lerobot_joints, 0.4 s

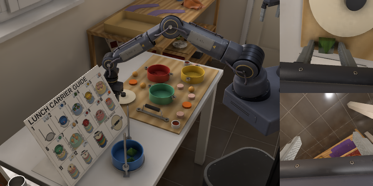R joints -12 9 -20 103 -18 67 0, 403 -305 279, 0 0 -100, 0 100 0, 110. L joints 33 61 -42 52 19 57 75, 421 665 24, -8 9 -99, -74 -67 0, 50. Torso joints 505. Base. Camera -680 1099 918, 72 -39 -58, -48 -88 -1
{"right_j1.pos": -12.1, "right_j2.pos": 9.3, "right_j3.pos": -19.6, "right_j4.pos": 102.6, "right_j5.pos": -18.2, "right_j6.pos": 67.2, "right_j7.pos": -0.3, "right_grip.pos": 100, "left_j1.pos": 32.6, "left_j2.pos": 60.9, "left_j3.pos": -41.5, "left_j4.pos": 52.3, "left_j5.pos": 18.9, "left_j6.pos": 56.9, "left_j7.pos": 74.5, "left_grip.pos": 45, "t1.pos": 505.3, "forward.pos": 0.0, "left.pos": 0.0, "turn_left.pos": 0.0}

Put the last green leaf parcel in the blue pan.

{"right_j1.pos": -12.1, "right_j2.pos": 9.3, "right_j3.pos": -19.6, "right_j4.pos": 102.6, "right_j5.pos": -18.2, "right_j6.pos": 67.2, "right_j7.pos": -0.3, "right_grip.pos": 100, "left_j1.pos": 32.6, "left_j2.pos": 61.0, "left_j3.pos": -41.5, "left_j4.pos": 52.2, "left_j5.pos": 18.9, "left_j6.pos": 57.1, "left_j7.pos": 74.6, "left_grip.pos": 29, "t1.pos": 505.3, "forward.pos": 0.0, "left.pos": -0.1, "turn_left.pos": 0.0}
